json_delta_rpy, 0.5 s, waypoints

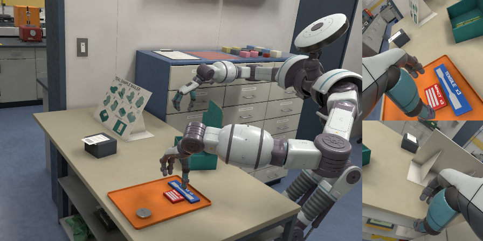R 646 -409 139, 6 2 -100, 96 26 6, 50, tips 21 23 153, 30 93 155, 6 94 154. L 794 360 99, -2 -2 -100, -47 89 -1, 91, tips 21 -3 154, 34 -114 155, 9 -114 155. Base. Camera 1008 1533 759, -17 -93 -33, -98 15 9

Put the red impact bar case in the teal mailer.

{"right": {"position": {"x": 0.1, "y": -0.4, "z": 0.1}, "thumb": {"thumb_x": 0.5, "thumb_y": 0.4, "thumb_z": -0.3}, "index": {"index_x": -0.1, "index_y": -0.6, "index_z": 0.0}}, "left": {"position": {"x": -2.1, "y": 1.7, "z": -80.6}, "rotation": {"roll": 0.3, "pitch": 0.0, "yaw": 0.0}, "grip": 0.77, "index": {"index_x": -0.8, "index_y": 0.0, "index_z": 0.0}, "middle": {"middle_x": 0.0, "middle_y": 0.2, "middle_z": 0.0}}, "base": {"forward": 0.0, "left": -0.1, "turn_left": 0.0}}
